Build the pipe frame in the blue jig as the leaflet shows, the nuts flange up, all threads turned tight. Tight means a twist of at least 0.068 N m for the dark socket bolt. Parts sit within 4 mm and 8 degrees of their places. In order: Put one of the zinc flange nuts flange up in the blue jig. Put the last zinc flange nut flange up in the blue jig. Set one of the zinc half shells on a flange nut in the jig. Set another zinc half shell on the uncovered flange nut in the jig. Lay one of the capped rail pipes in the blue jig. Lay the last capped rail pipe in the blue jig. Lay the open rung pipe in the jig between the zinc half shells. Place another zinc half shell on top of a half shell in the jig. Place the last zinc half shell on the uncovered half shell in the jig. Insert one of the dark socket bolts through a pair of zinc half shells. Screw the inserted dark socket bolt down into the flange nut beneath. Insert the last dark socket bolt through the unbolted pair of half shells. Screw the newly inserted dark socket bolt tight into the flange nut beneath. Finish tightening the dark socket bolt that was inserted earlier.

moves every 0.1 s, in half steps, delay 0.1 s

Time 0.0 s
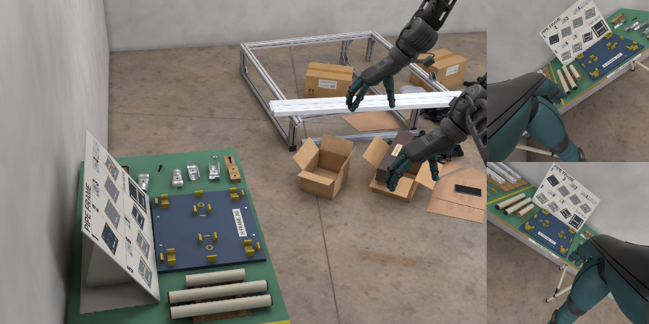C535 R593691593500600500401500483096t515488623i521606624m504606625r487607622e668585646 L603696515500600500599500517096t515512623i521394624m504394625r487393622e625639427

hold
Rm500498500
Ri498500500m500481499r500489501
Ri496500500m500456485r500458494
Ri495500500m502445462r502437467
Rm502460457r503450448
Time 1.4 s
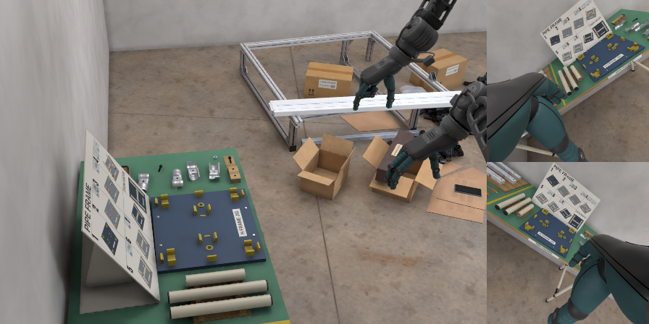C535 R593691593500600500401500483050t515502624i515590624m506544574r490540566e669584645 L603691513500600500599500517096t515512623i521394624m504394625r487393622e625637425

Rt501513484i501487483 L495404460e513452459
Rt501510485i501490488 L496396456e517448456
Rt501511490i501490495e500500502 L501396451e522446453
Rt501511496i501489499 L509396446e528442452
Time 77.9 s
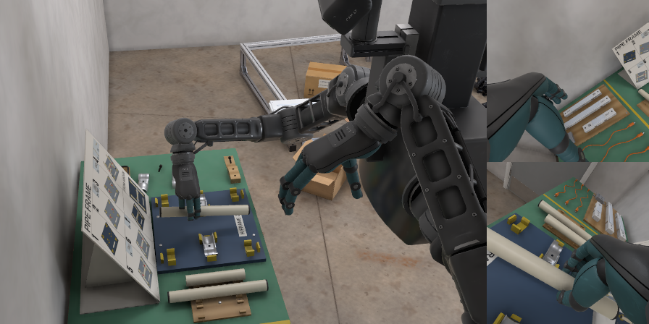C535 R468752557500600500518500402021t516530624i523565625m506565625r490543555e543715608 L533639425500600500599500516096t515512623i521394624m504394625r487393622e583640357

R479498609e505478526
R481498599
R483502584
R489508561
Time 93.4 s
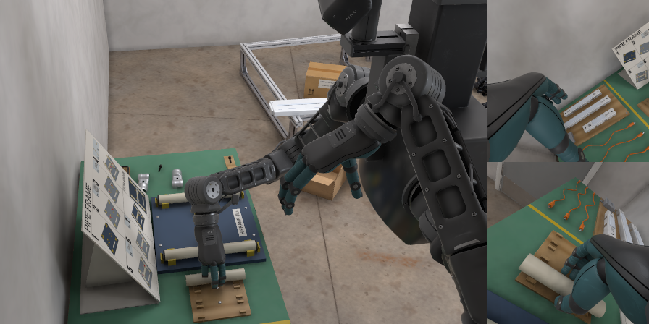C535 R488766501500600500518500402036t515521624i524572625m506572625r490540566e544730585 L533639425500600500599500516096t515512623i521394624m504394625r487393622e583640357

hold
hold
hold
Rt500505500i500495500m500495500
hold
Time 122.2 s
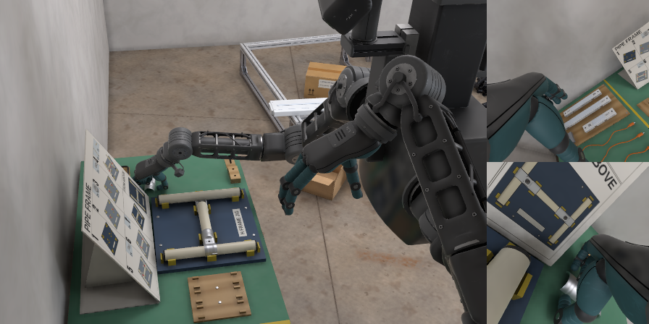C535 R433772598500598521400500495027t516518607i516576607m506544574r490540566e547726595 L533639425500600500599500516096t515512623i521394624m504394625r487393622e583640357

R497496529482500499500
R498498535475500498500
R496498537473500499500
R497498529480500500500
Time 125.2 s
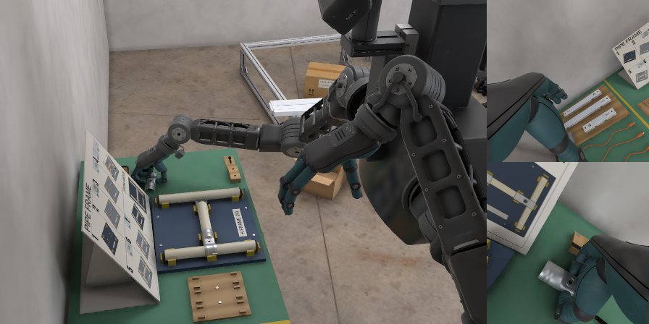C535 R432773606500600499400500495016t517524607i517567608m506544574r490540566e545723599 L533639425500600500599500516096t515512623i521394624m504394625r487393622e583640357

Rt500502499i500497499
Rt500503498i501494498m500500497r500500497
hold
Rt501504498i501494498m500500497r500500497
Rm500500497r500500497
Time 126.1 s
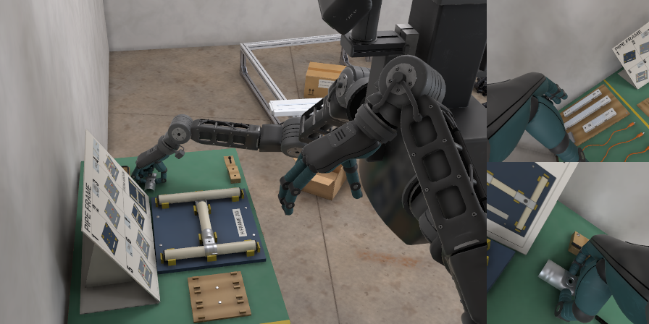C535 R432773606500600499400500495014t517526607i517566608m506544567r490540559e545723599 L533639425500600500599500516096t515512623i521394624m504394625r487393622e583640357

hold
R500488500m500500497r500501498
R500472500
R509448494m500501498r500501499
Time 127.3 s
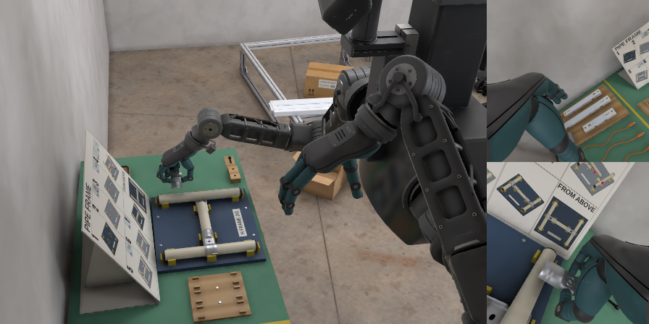C535 R460759586501600497401500487015t517526607i517566608m506545563r490542556e571727603 L533639425500600500599500516096t515512623i521394624m504394625r487393622e583640357

R583504441496490499500
R563506454496492499500
R539510471
R518510485e520506486
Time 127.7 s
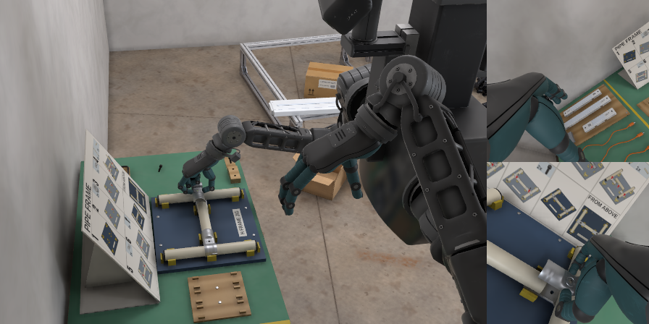C535 R473760577501600495402500481015t517526607i517566608m506545563r490542556e583728601 L533639425500600500599500516096t515512623i521394624m504394625r487393622e583640357

R507506495
hold
hold
hold
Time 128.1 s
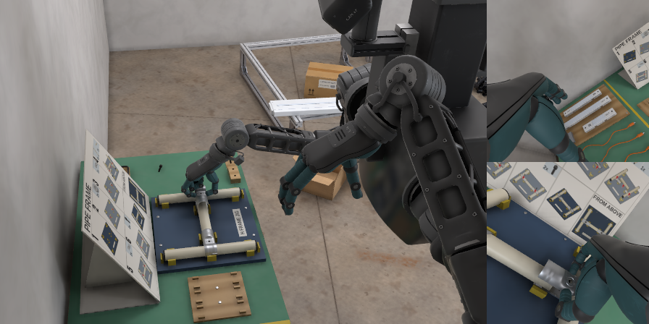C535 R474761576502600495402501481015t517526607i517566608m506545563r490542556e584729600 L533639425500600500599500516096t515512623i521394624m504394625r487393622e583640357

hold
R498510498
R498518498
R500520498500500502500
R500514500
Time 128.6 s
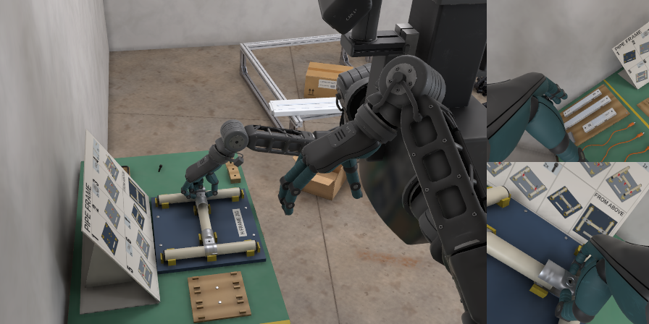C535 R474764576502600495402501481015t517526607i517566608m506545563r490542556e584729599 L533639425500600500599500516096t515512623i521394624m504394625r487393622e583640357

R500514500
R500512500
R500508500
hold
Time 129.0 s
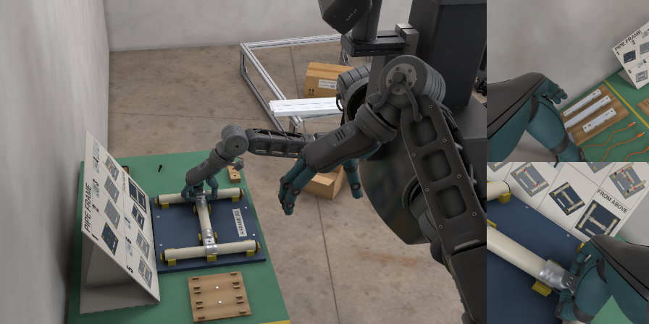C535 R474766576501600495402500481014t517526607i517566608m506545563r490542556e585729599 L533639425500600500599500516096t515512623i521394624m504394625r487393622e583640357

hold
Rt500502499i501495499
Rt500501500i500498500
Rt500499500i500501500
Rt500496501i500503500
Rt499495500i499505500
Rt499492501i499508499m500499505r500499504
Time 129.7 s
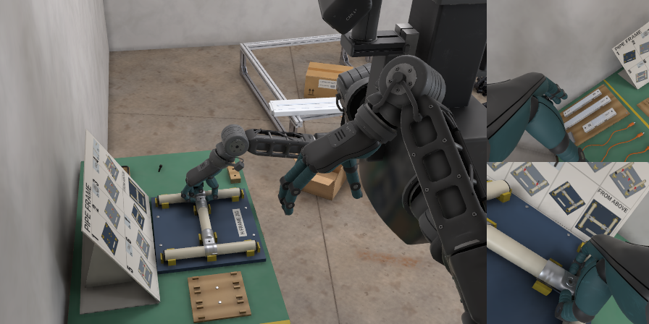C535 R474766576501600495402500481018t517523607i517568608m506545563r490542556e585729599 L533639425500600500599500516096t515512623i521394624m504394625r487393622e583640357

Rt499496499i499506499m500498507r500498506
Rt500499499i500503500m500499507r500498506
Rm500500506r500499505
Rr500500504
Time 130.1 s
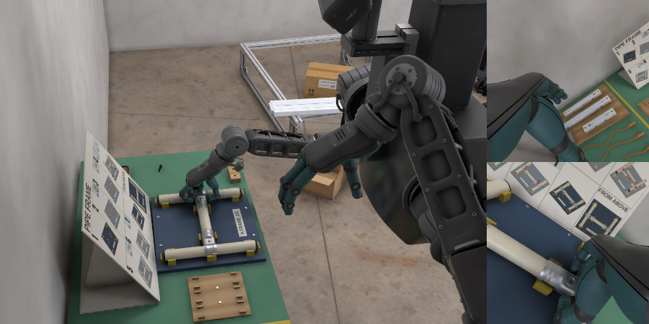C535 R474766576501600495402500481025t516519607i516575608m506543571r490540563e585729599 L533639425500600500599500516096t515512623i521394624m504394625r487393622e583640357

Ri500499500m500500503
hold
hold
R500484502t501511500i501488500
R503468508
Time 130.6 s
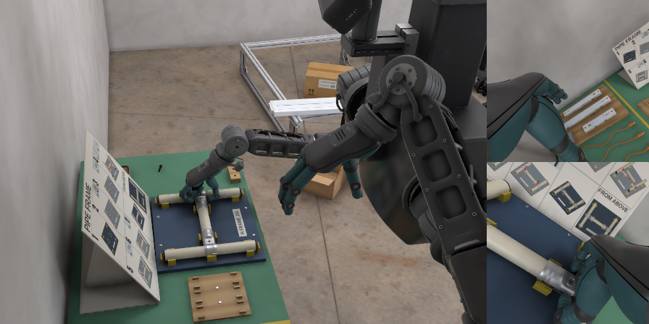C535 R474766576501600495402500481021t516521607i517572608m506543574r490540566e585729599 L533639425500600500599500516096t515512623i521394624m504394625r487393622e583640357

R510458535498500498500t501509500i501494500
R520462566491500497500t500502500i500499499
R529476592487502496500t500496499i501497498m500500499r500500499
R535492605485502497500t500498500i500498500m500501500r500500501
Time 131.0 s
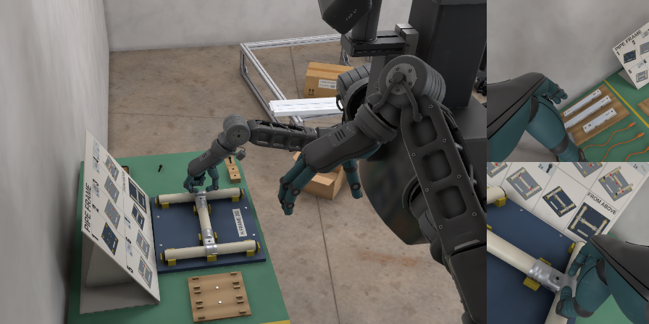C535 R477758587502600490402500482010t517528607i518564607m506543574r490540566e588725604 L533639425500600500599500516096t515512623i521394624m504394625r487393622e583640357

R536500609485502497500t500502500e534480518
R536502611487502496500m500500501r500500501e525484514
R536502611487502496500t500501499i500498499
R537500613487502496500t501502498i501496498m500500498r500500498
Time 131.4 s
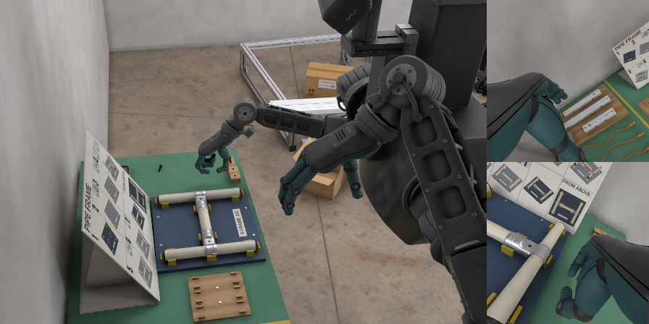C535 R485758609504598480401500483008t517530606i518563608m506543574r490540567e594721608 L533639425500600500599500516096t515512623i521394624m504394625r487393622e583640357

R537500613485502497500t500501500i500499500m500500499r500500499
R534502610485502497500t500503499i500498499m500500499r500500498
R532508600485502497500t500500501i500502501m500500501r500500501
R528514588487502496500i500502501
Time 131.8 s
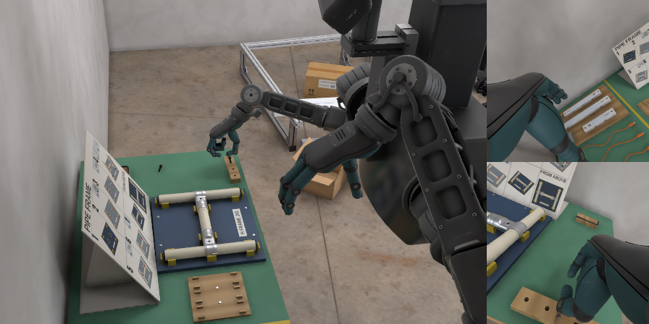C535 R492758628505596471401500484005t518532605i518561607m506543573r490540565e593718612 L533639425500600500599500516096t515512623i521394624m504394625r487393622e583640357

R522532567m500500501
R514548544498500498500
R507552519
R503542506
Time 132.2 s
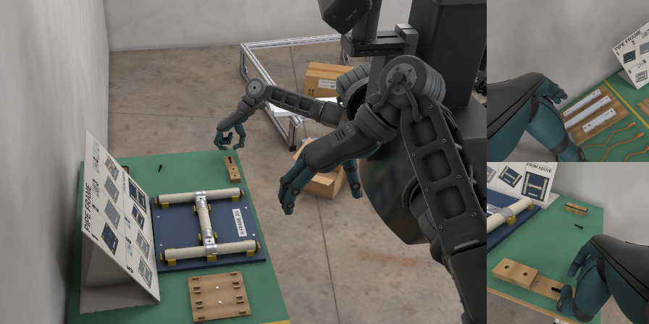C535 R496765640506594466401501484007t518531606i518563608m506543574r490540566e589717613 L533639425500600500599500516096t515512623i521394624m504394625r487393622e583640357

R500524500
R500508500
hold
hold
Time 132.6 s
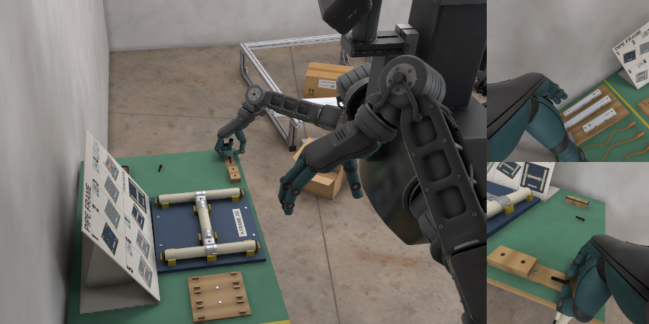C535 R496769640506594466401501484007t518531606i518563608m506543574r490540566e589718612 L533639425500600500599500516096t515512623i521394624m504394625r487393622e583640357

R498502500
R496504499
R494504499500502502500
R494504499
R496506499
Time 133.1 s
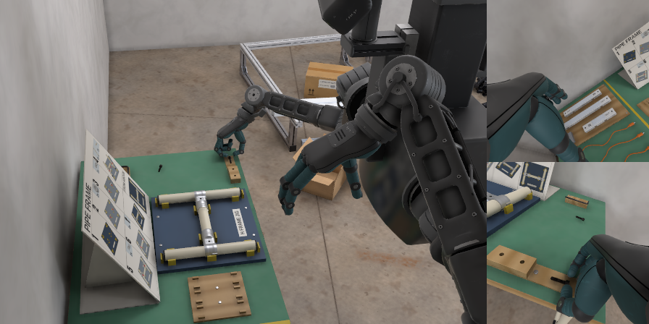C535 R495770640505594467401500485007t518531606i518563608m506543574r490540566e588719612 L533639425500600500599500516096t515512623i521394624m504394625r487393622e583640357

R498508498500502500500
R500508500
R500508500
R500508500
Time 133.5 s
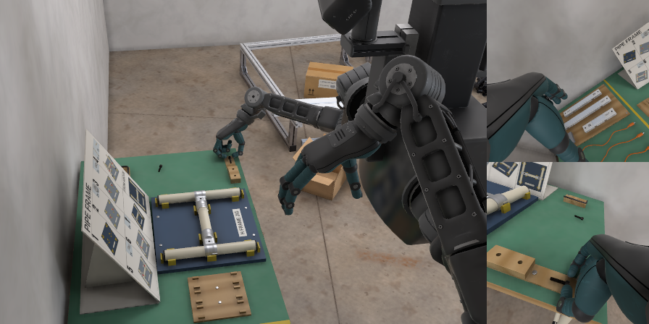C535 R494772640505594466401500486007t518531606i518563608m506543574r490540566e588719612 L533639425500600500599500516096t515512623i521394624m504394625r487393622e583640357

R500506500
R500506500
R500506500
R500500500
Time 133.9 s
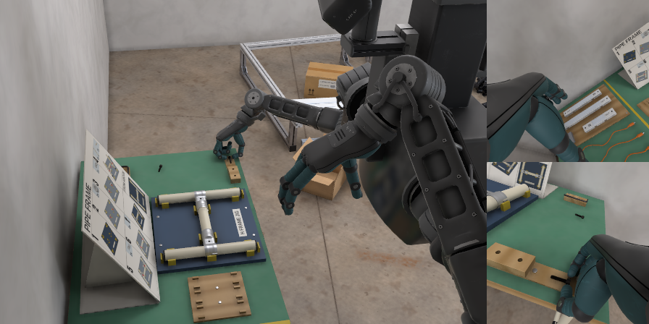C535 R494772640505594466401500486007t518531606i518563608m506543574r490540566e588719611 L533639425500600500599500516096t515512623i521394624m504394625r487393622e583640357

Ri499500500
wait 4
Rt499505500i500495500
hold
Rt500504500i501495500
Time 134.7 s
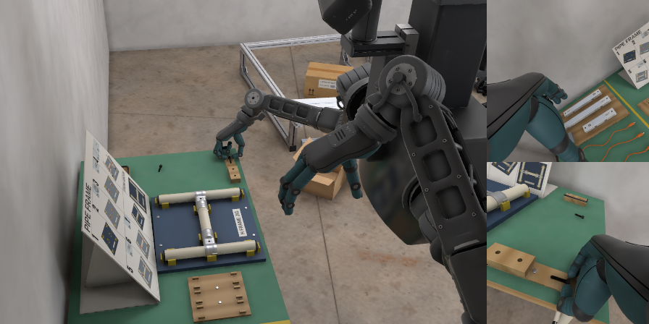C535 R494772640505594466401500486001t517535606i518558608m506543574r490540566e588719611 L533639425500600500599500516096t515512623i521394624m504394625r487393622e583640357

Rt500502500i500495500
Ri500495500
Rt500498499i500499499
Rt500499498i500499498m500500498r500500498
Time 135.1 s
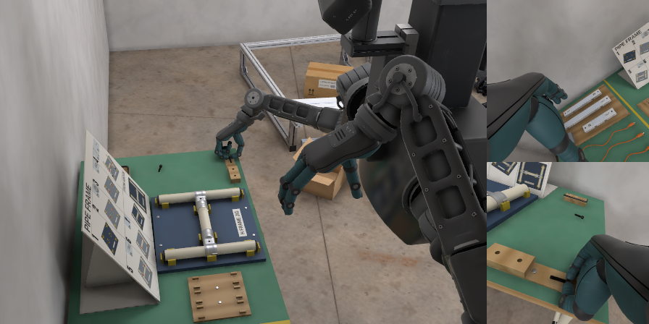C535 R494772640505594466401500486000t517535607i519556608m506543574r490540566e588719612 L533639425500600500599500516096t515512623i521394624m504394625r487393622e583640357

Rt501501499i501498499m500500497r500500497
Rt500503499i500497499m500500497r500500497
Rt500502500m500500497r500500497
Ri500498499
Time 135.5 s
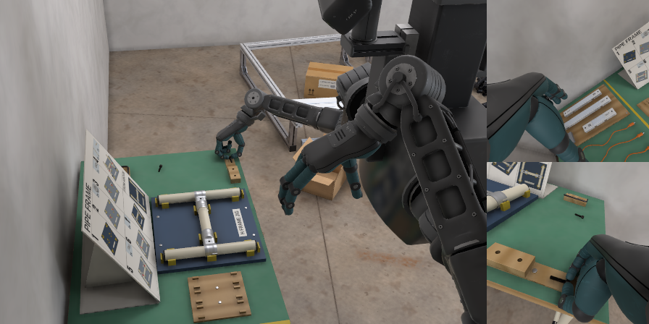C535 R494772640505594466401500486000t517535606i519555607m507543570r490540563e588719611 L533639425500600500599500516096t515512623i521394624m504394625r487393622e583640357

Rm500500498r500501498
hold
hold
R500484500
R500466500
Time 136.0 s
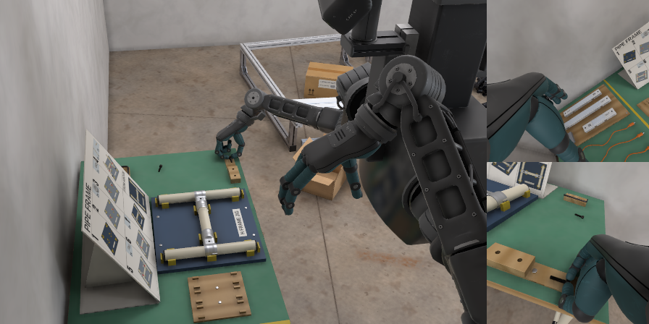C535 R494772640505594466401500486000t517535606i519555607m507543569r490541561e588719612 L533639425500600500599500516096t515512623i521394624m504394625r487393622e583640357

R500438500
R499422496
R493418483502500502500
R488428466509498503500
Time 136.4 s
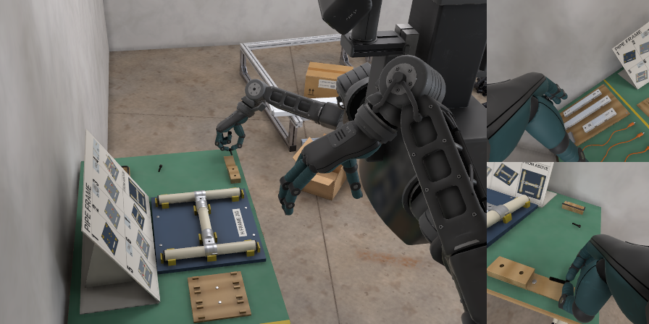C535 R494759640505594467401500486000t517535606i519555607m507543569r490541561e591716614 L533639425500600500599500516096t515512623i521394624m504394625r487393622e583640357

R484452442529498505500
R480476424552498509500
R477494403565498511500
R470498390567498512500
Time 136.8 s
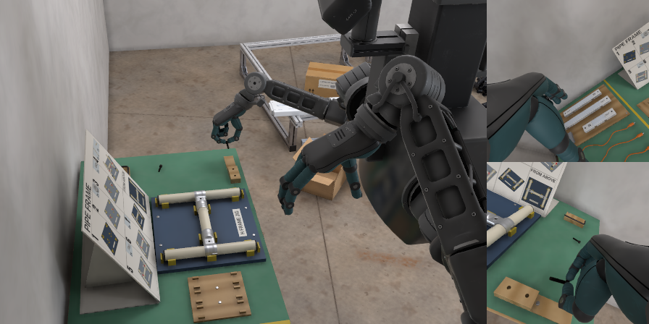C535 R491751629501600492401500485000t517535606i519555607m507543569r490541561e598716611 L533639425500600500599500516096t515512623i521394624m504394625r487393622e583640357

R468498388567498512500e513510483
R468500392565496513500e493516485
R469502396563496513500e476528478
R470504400563498513500e459542467
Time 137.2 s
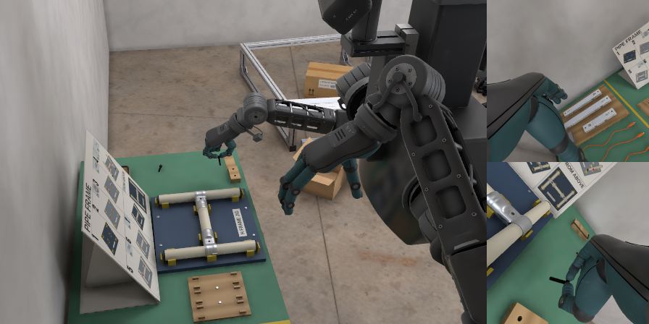C535 R484751608494593537401500483000t517535606i519555607m507543569r490541561e598720607 L533639425500600500599500516096t515512623i521394624m504394625r487393622e583640357

R470504400565498513500e446548459
R468506398567498512500e436550450
R471506408565498513500e438542450
R479506429559498512500e450532458
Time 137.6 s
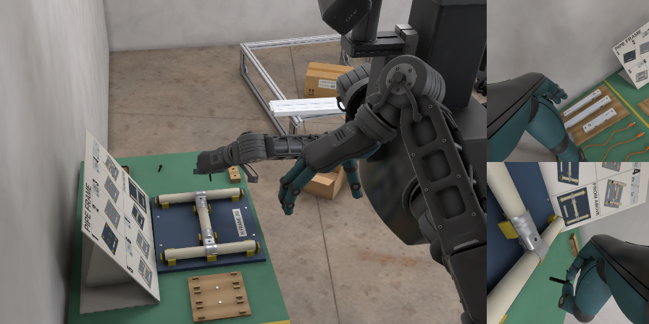C535 R477752589486566574402499482000t517535606i519555607m507543569r490541561e586730598 L533639425500600500599500516096t515512623i521394624m504394625r487393622e583640357

R487506451544498508500e464522468
R490506465527498505500t500503499e473516474
R491506471514500501500e480510479
R491510475e486508480
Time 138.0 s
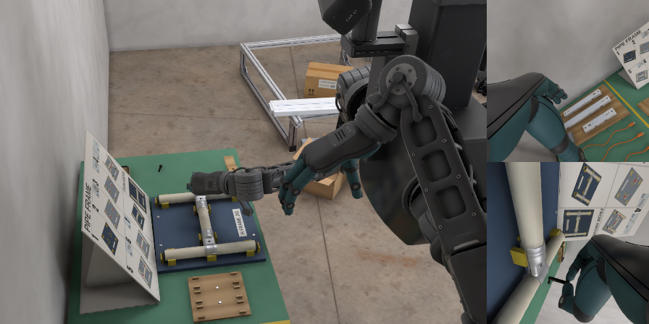C535 R474752579483542589402499482000t517535606i519555607m507543569r490541561e580733592 L533639425500600500599500516096t515512623i521394624m504394625r487393622e583640357

R495510483e492506487
Re497504494
R500502500
hold
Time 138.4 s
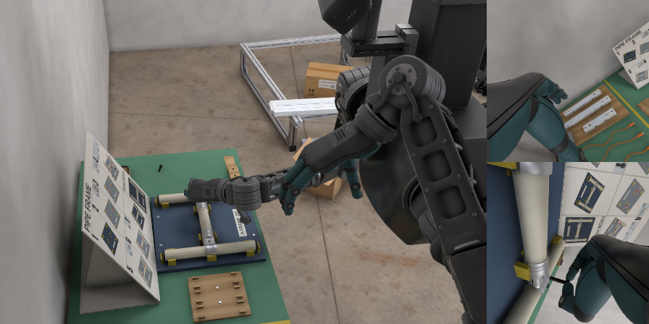C535 R473753577484542589402500482000t517535606i519555608m507543569r490541561e579734590 L533639425500600500599500516096t515512623i521394624m504394625r487393622e583640357

hold
R500502500500500502500
R500504502501500504500
R500510502501500508500
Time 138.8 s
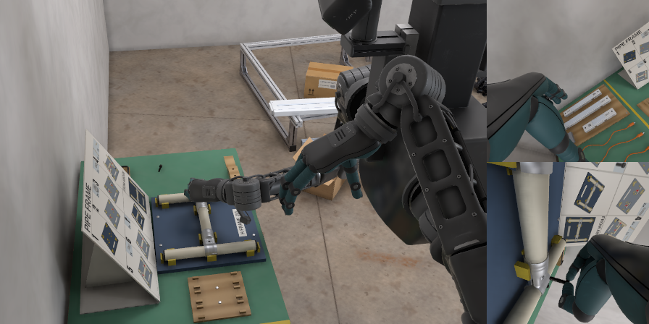C535 R473753577483542589402499482000t517535606i519555608m507543569r490541561e579734590 L533639425500600500599500516096t515512623i521394624m504394625r487393622e583640357

R501512504504502509500
R501512504504502509500
R498510502
R498508502
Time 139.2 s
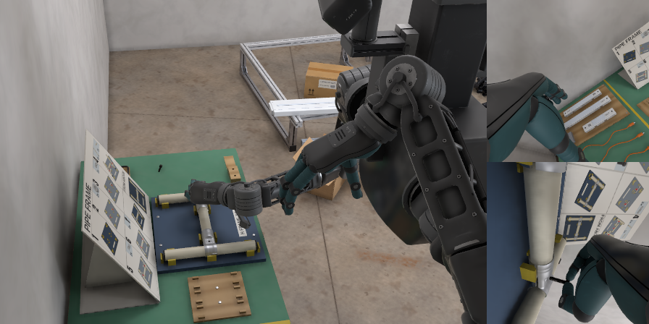C535 R473756578482539590402494483000t517535606i519555608m507543569r490541561e580734590 L533639425500600500599500516096t515512623i521394624m504394625r487393622e583640357

R500508500
R500508500
hold
R500502500
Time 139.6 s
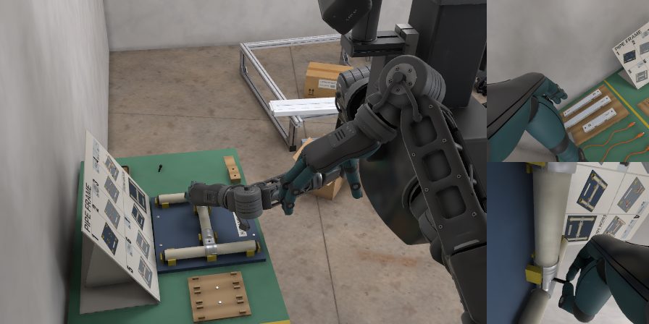C535 R473757578481539590402493483000t517535606i519555608m507543569r490541561e580734590 L533639425500600500599500516096t515512623i521394624m504394625r487393622e583640357

hold
hold
R500502500
R500506500
R502510500
